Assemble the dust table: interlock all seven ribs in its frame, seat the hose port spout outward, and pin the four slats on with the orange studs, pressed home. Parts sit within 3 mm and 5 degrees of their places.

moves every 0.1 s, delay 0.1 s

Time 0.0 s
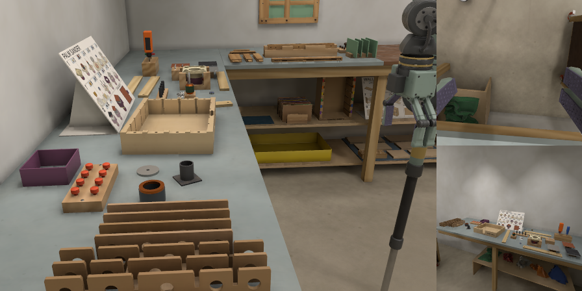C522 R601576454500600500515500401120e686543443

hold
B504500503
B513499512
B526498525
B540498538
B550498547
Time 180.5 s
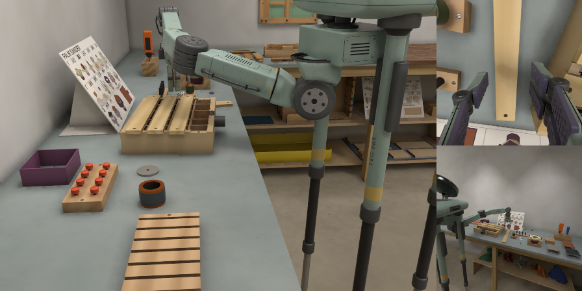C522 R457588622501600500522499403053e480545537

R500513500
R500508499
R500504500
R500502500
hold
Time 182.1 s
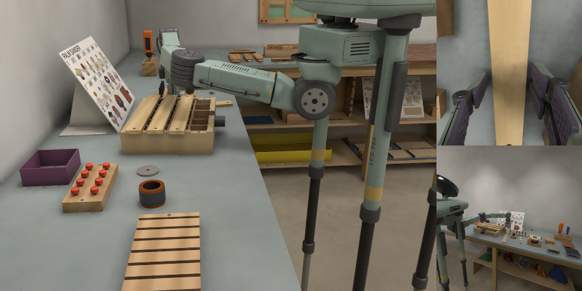C522 R456605622500600500522500402054e478554535

hold
R500500500500500500460
R500500500500500500460
R500500500500500500460
R500500500500500500460
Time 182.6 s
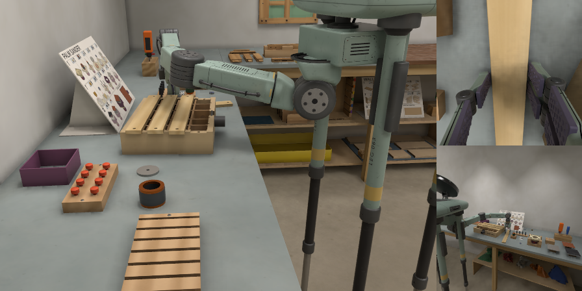C522 R456605622500600500522500402044e478555535

R500500500500500500490
R500500500500500500490
R500500500500500500490
hold
hold
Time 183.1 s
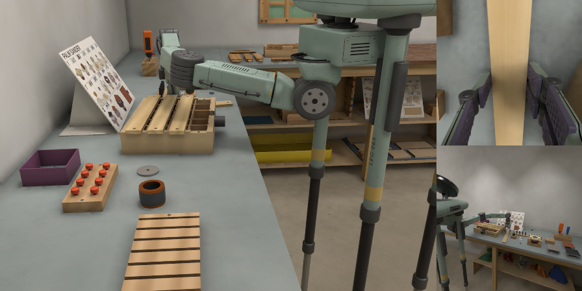C522 R456605622500600500522500402043e478555535

hold
R500488500
R500475500
R501459500
R501449498500499500500
R505453486500493500500
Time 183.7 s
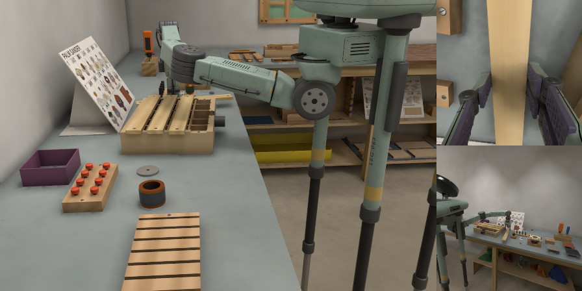C522 R456596622500600500522500402043e479550536

R510465473499486500500
R513481464499483500500
R515491461500481499500
R515498460500480499500
R516500459500480499500
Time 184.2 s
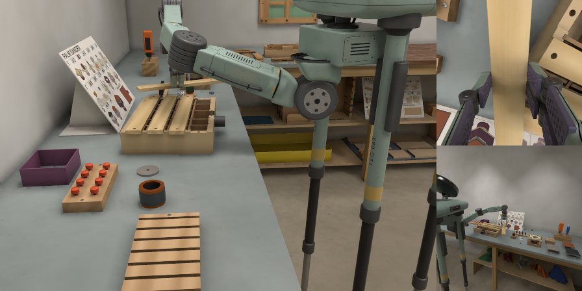C522 R462580609499600500544501410043e479541522

R516500460500480499500e501499458
R516500460499480499500
R515501460499481498500
R515501460500480499500
R516500460500480499500
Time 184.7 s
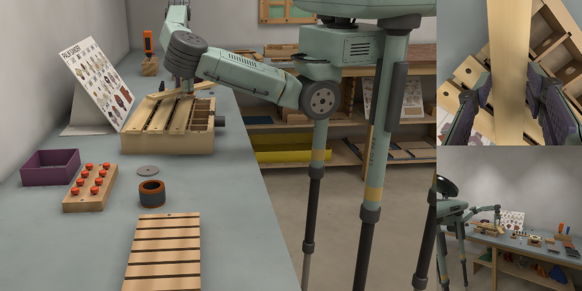C522 R470580587499600500573500432043e480539500

R516500460500480499500
R515500460500480499500
R515500460500480499500
R515500460499480499500
R516501460499480499500
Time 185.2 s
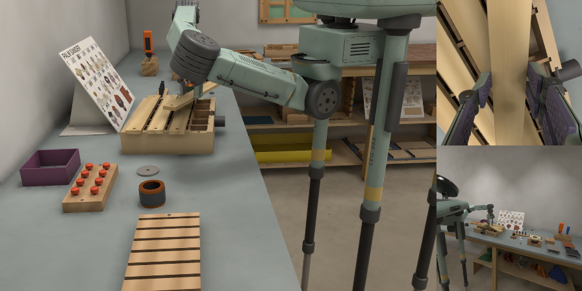C522 R478579566499600501593501463043e488536478

R515502461500481499500
R514503465500483499500
R510505473500487499500
R507506483500492499500
R503506492500496500500
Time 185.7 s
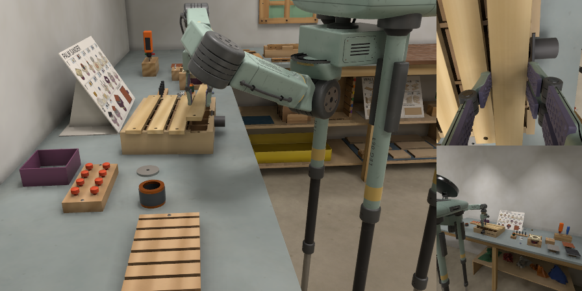C522 R486581547500600500600500494043e500536459

R501506497500498500500
R500505500
R500503500
hold
hold
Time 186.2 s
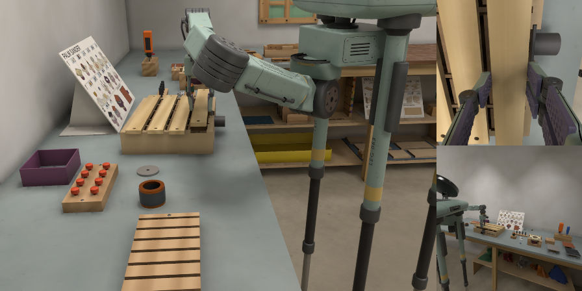C522 R486584545500600500600500498043e501537457

hold
R500504500500501503500
R500508500500501506500
R500510500501500507500
R501509499501500505500
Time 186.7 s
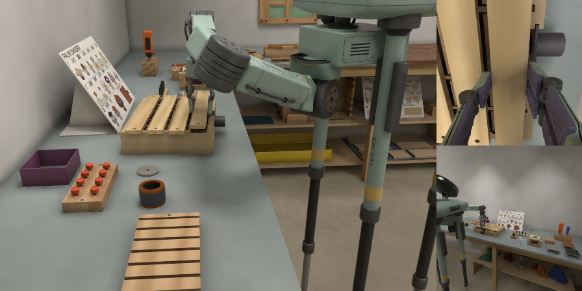C522 R486586545495600500600505497043e502537456

R502506499
R503503500
R502501500500500497500
R500501500500500494500
R499502500500500494500
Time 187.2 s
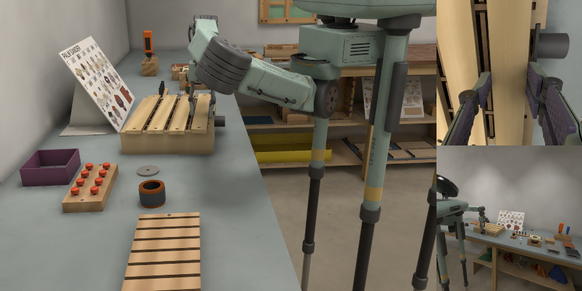C522 R487588545494600501600506498043e503537455

R499502500500500495500
R499501500
hold
hold
R499501500500500500510
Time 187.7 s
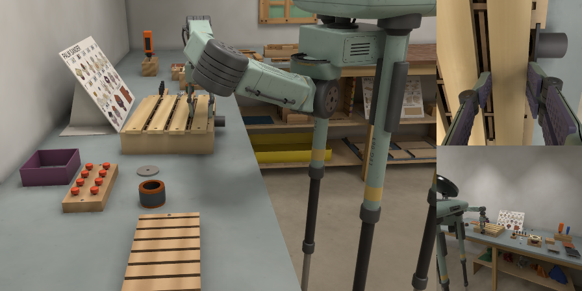C522 R487589545500600500600500498043e501539456

R499501500500500500505
hold
hold
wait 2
R501489500
R499478498500500500480
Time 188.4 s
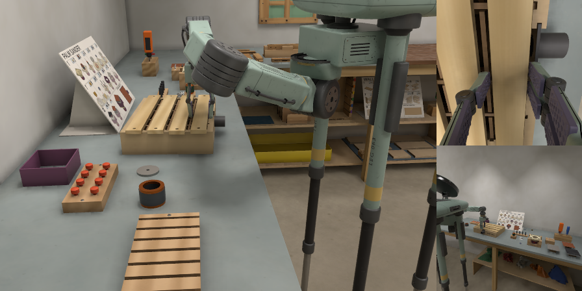C522 R486589545500600500600500498048e501539456

R489473487
R477475473
R469484463500499499500
R467494459
R466501458499499500500
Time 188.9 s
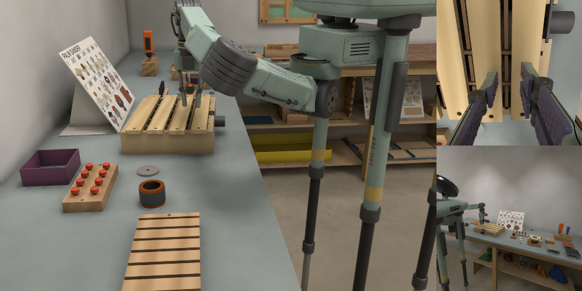C522 R478577535500600501600500498029e506538452

R465503458499498501500e518500485
R465503458e518495488
R465503458
R464503457500499500500
R465504458500498500500
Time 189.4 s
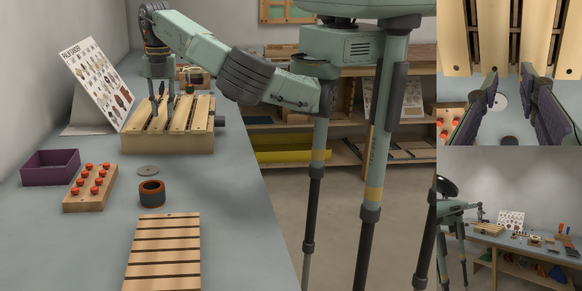C522 R460578513500600500600500500029e514541444

R466504458499498501500e507493498
R465504458e505489501
R465504459499499501500
R465507458
R470513463499499501500
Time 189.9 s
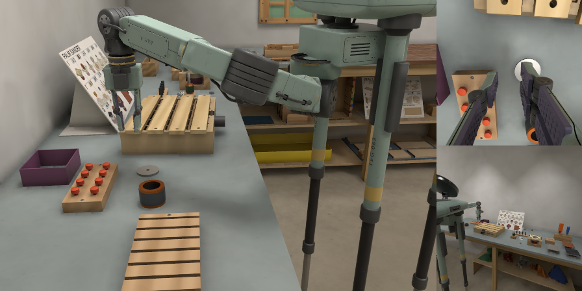C522 R441580490501600501600499503029e515541443

R474517469
R483518481499499501500
R492516492
R497512498
R499508500
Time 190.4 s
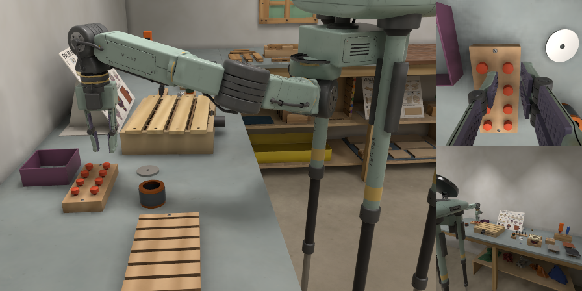C522 R430588476501600500600499505029e512546443

R500505500
hold
R500501501
hold
hold
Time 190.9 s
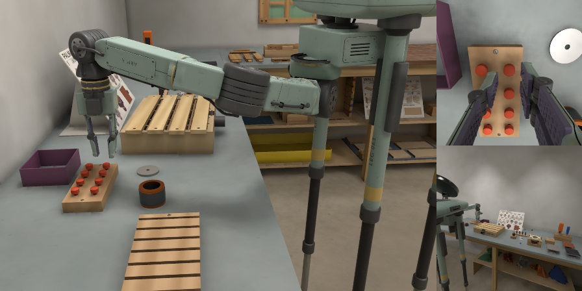C522 R430590476500600500600500505029e512547443

hold
R500508499
R500516499
R500517499
R500512500
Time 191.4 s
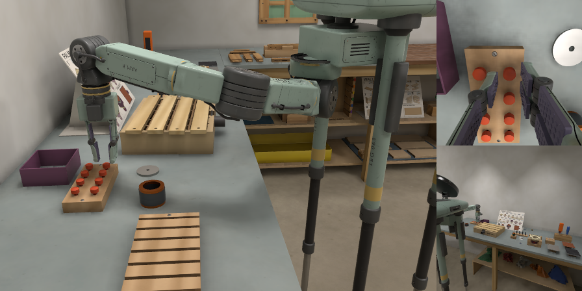C522 R430595476500600500600500505029e512549442

R500508500
R500505500
R500502500
hold
R500500500500500500472
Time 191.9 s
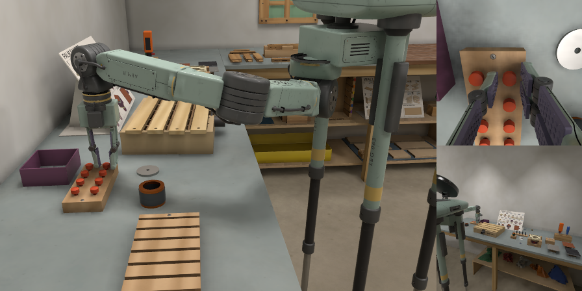C522 R430598476500600500600500505028e512550442

hold
hold
hold
hold
hold
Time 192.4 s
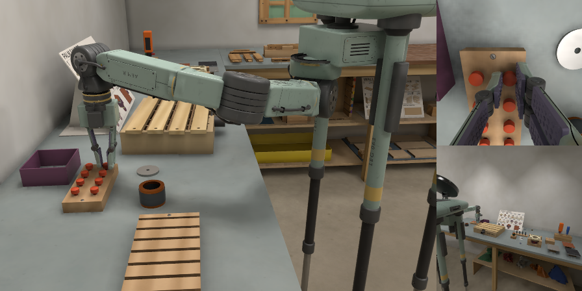C522 R430598476500600500600500505016e512550442

hold
hold
hold
hold
R500489500
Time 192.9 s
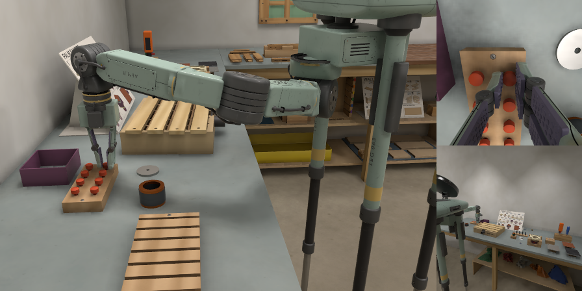C522 R430598476500600500600500505016e512550442

R500475501
R500459502
R501452506500499500500
R503459523500496500500
R504474542500493500500
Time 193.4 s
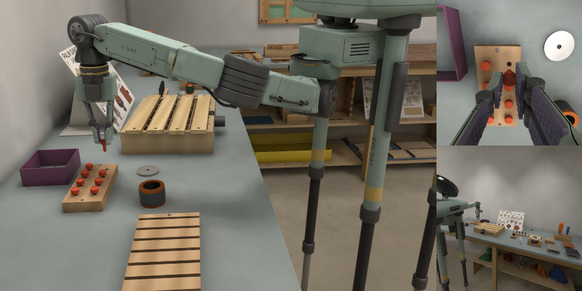C522 R430580478500600500600500506016e512543445

R505487553500491500500
R506494558500491499500
R506498557501491499500
R506500558501491500500
R506500556500490500500
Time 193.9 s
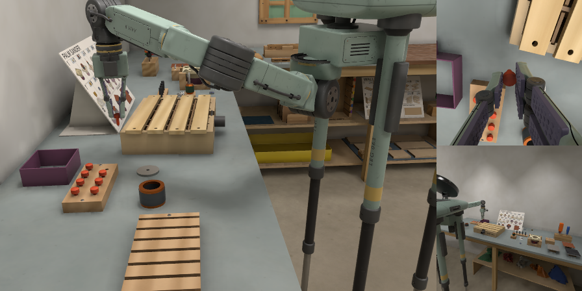C522 R433575507500600500598500522016e504536454

R506500557500490500500
R505500556501491500500
R506500557501491500500
R506500556500491500500
R506499558501490500500
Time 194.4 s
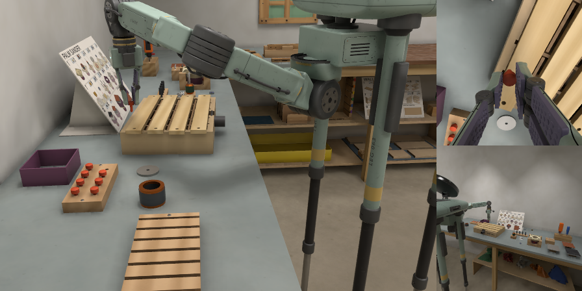C522 R436575537501600499592500539016e495532469

R505499557501490501500
R505500556500491501500
R506500556500491500500e484504541
R506499556501491500500e483510542
R506500557501491500500e486508545
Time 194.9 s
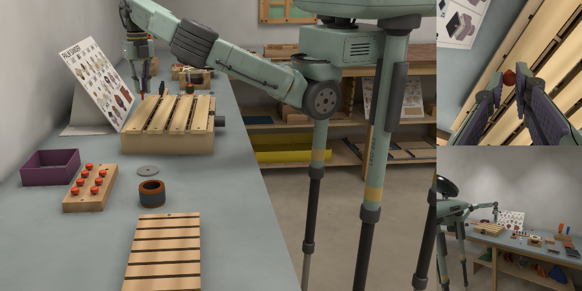C522 R439574568501600500584500555016e486530490

R506501556500491501500
R506501554500491501500
R505502549500492501500
R504504537501494500500
R502506524501496500500
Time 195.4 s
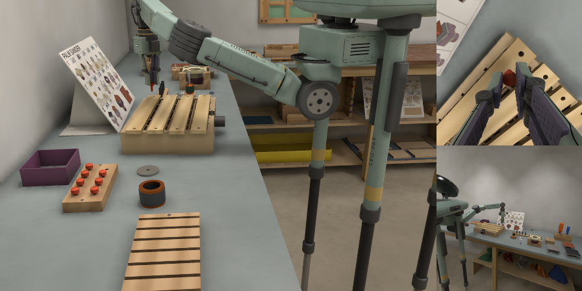C522 R442575596500600499574500567016e482532515

R500506511
R500507504
R500505500
R500503499
hold
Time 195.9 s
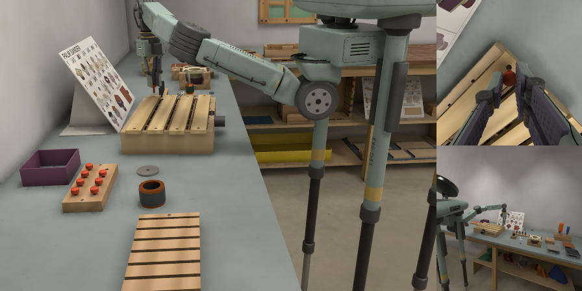C522 R442578600500600500573500569016e481534520

hold
R500500500
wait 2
R499502500501499500500
R499505501
R499506500
R499506500
